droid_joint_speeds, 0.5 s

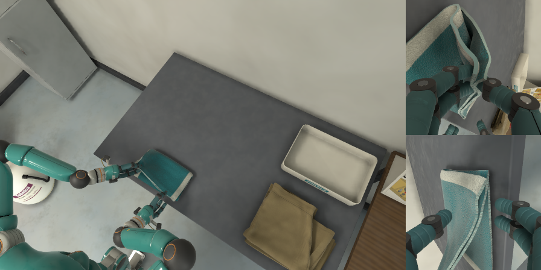R joints 125 44 -113 134 32 -88 -48, 495 -73 55, 79 -1 -61, -61 1 -79, 50, tips 0 -34 145, 12 33 147, -12 33 147. L joints 115 75 -100 131 -155 43 83, 547 89 106, 69 -44 -58, 46 -36 81, 0, tips 0 8 146, 12 -7 147, -12 -6 147. Torso joints 395. Base. Camera 499 -410 1170, 28 29 -92, 53 -84 -10

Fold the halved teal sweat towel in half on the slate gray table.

[0.00, -0.02, 0.01, -0.03, 0.02, 0.01, -0.01, 0.60, 0.000, 0.000, 0.000, 0.000, 0.000, 0.000, 0.000, 0.000, 0.000, -0.03, 0.01, 0.03, 0.00, -0.05, -0.01, 0.03, 1.00, 0.000, 0.000, 0.000, 0.000, 0.000, 0.000, 0.000, 0.000, 0.000, 0.000, 0.000, 0.000, 0.000]
